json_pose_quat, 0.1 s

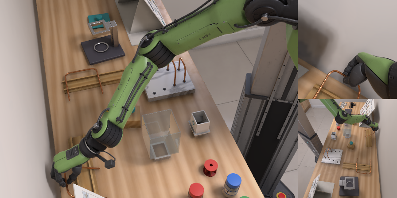R 392 -643 75, 16 -19 -97, 44 -86 24, 0, tips 15 37 124, 23 52 125, 6 53 125, -10 41 61. Base. Camera 854 -278 1067, -64 -14 -76, -22 98 0
{"arm": {"position": [0.392, -0.643, 0.075], "rotation": [0.110, 0.964, 0.236, 0.056], "gripper": 0.000, "thumb": [0.015, 0.037, 0.124], "index": [0.023, 0.052, 0.125], "middle": [0.006, 0.053, 0.125], "ring": [-0.010, 0.041, 0.061]}, "base": [0.000, 0.000, 0.000]}

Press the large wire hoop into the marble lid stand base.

{"arm": {"position": [0.388, -0.636, 0.108], "rotation": [0.123, 0.962, 0.235, 0.065], "thumb": [0.015, 0.042, 0.123], "index": [0.023, 0.050, 0.124], "middle": [0.006, 0.052, 0.124]}}
